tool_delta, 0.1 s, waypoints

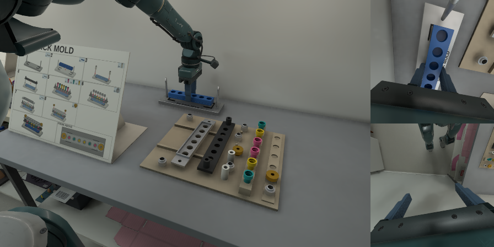R 61 -68 -116, 0 100 0, 8 0 100, 110. L 19 382 793, 0 100 1, -41 0 -91, 36. Base. Camera 425, 0 54 84, 100 0 0

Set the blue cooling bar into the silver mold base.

R500500500 L500497503500500500490 B500500500
